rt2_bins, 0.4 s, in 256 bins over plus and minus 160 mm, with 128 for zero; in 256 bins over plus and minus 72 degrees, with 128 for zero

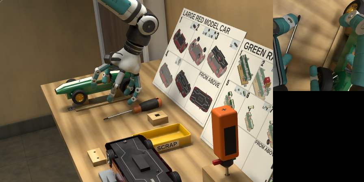R 536 113 77, -47 18 -86, 41 91 -4, 111, tips 0 -66 147, 63 -20 147, 39 54 147, -43 38 147, -63 -21 147. Base. Camera 219 -1226 628, 26 89 -38, 94 -32 -11

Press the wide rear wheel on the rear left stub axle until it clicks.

0 128 105 128 128 128 128 50 128 128 128 128 128 128 128 128 128 129 136 126 128 128 128 128 128 128
